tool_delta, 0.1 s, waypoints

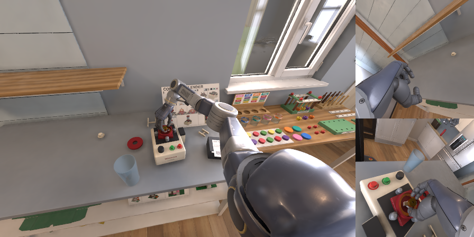R -73 503 534, 0 100 0, -74 0 -67, 30, tips 15 24 124, 24 69 126, 6 69 125, -10 40 66, -22 39 59. L -510 322 118, -21 94 27, 57 34 -75, 15, tips 17 -25 106, 17 -68 108, 6 -44 74, -10 -40 66, -21 -39 59. Base. Head -33 39. Camera 655, 0 64 77, 100 0 0

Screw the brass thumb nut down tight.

R499500502500501501494t500505500i500494499m500496500r500500499l500500500 L500500500500500500499i500500500m500500500r500499499l500500499 B500500500
